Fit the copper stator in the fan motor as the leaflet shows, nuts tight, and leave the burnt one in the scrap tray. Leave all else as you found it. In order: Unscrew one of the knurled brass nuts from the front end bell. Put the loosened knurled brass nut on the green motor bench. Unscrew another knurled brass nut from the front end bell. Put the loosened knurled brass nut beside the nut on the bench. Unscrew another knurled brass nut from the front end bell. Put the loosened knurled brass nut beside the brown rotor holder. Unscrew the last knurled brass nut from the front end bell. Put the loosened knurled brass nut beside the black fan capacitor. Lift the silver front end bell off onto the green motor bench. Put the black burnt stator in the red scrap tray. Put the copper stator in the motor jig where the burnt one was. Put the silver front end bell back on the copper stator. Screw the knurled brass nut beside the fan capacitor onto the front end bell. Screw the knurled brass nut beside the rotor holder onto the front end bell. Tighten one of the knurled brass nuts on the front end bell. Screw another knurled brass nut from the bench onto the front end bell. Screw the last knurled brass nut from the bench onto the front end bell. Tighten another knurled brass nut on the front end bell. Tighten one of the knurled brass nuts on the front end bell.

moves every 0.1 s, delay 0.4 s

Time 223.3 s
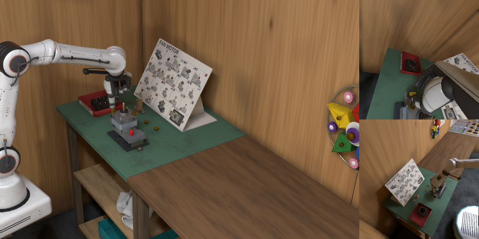C530 R437768760499600500494500600026t524548675i533595678m509595678r486557594l470555584e368677664

R494503490t490470505
R491504493t491465505
R493505494t494461506
Rt497458506
Rt500456506
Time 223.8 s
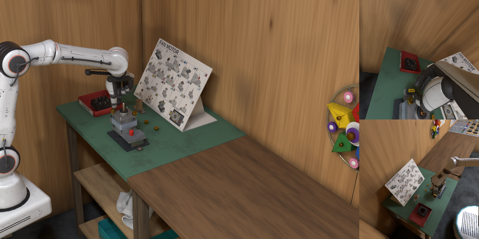C530 R438767757499600501495499600018t524556672i533595678m509595678r486557594l470555584e367677662

Rt502453505
R500506492t503451505
R500506497t504448504
R501505503t505448504
R502502506t506451503
